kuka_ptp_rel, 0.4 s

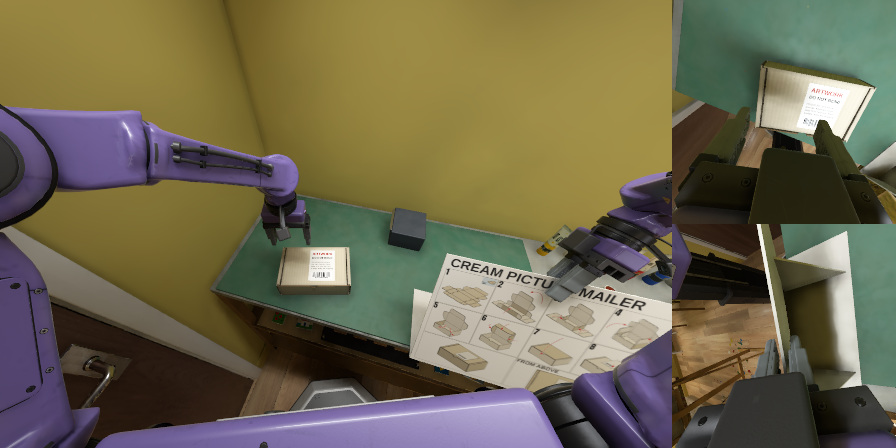R joints 162 13 -47 111 39 -99 -87, 271 -441 1102, -32 49 -81, 81 -31 -50, 16. L joints 142 2 28 99 -8 -59 49, 492 82 1031, 0 0 -100, -8 -100 0, 80. Torso joints 805. Base. Head -5 50. Camera 127 -7 1517, 64 -6 -77, -9 -100 0

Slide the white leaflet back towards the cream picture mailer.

R: PTP_REL {A1 -0.04, A2 0.11, A3 0.00, A4 -0.10, A5 -0.02, A6 -0.01, A7 0.00}
R: GRIP(7.2)
